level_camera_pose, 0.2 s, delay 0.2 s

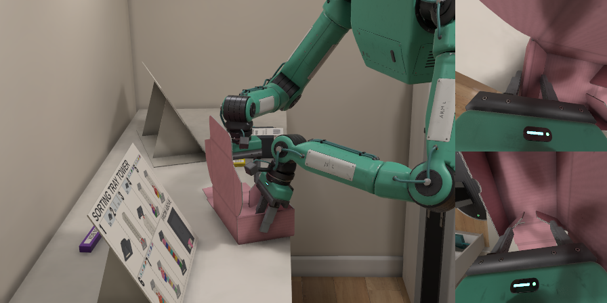R 14 730 1797, 1 100 0, -96 1 -30, 80. L 60 769 1610, -35 94 -3, -29 -8 95, 41. Base. Camera 812, -1 34 94, 100 3 0
R503682699501600500404501470080 L515692652465594497471492595041 B500500500

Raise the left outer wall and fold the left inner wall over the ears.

R504684700501600501405501470081 L515697651467594490471500596020
